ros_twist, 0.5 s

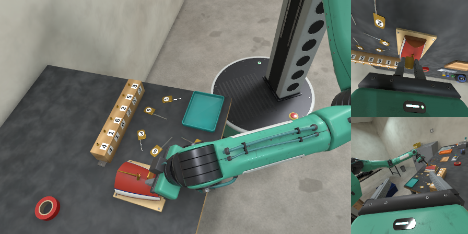R 568 -14 1109, -14 99 -7, 98 13 -16, 110. L 644 556 883, 52 -36 -78, 56 83 -1, 24. Camera 575 822 1514, -4 -55 -83, -96 26 -12

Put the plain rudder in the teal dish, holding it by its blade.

right_twist: {linear: {x: 0.000, y: 0.000, z: 0.000}, angular: {x: 0.00, y: 0.00, z: 0.00}}
right_gripper: {position: 0.110}
left_twist: {linear: {x: -0.001, y: 0.000, z: 0.021}, angular: {x: 0.00, y: 0.00, z: 0.00}}
left_gripper: {position: 0.000}
